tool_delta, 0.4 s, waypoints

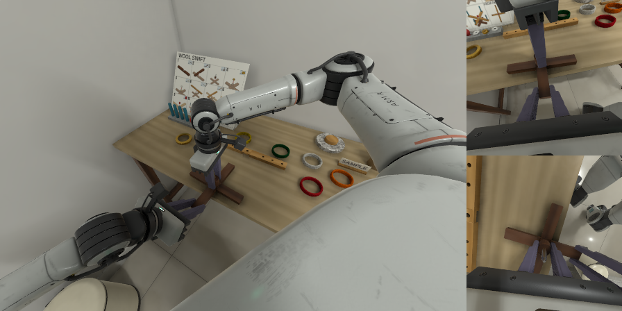R -64 452 304, -1 100 0, -39 0 -92, 31. L -118 470 222, 36 74 56, 84 0 -54, 29. Base. Head -32 47. Camera 489, 0 73 68, 100 0 0

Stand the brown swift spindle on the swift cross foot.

R500500502500500543490 L501500501500500500493 B500500500 E501500
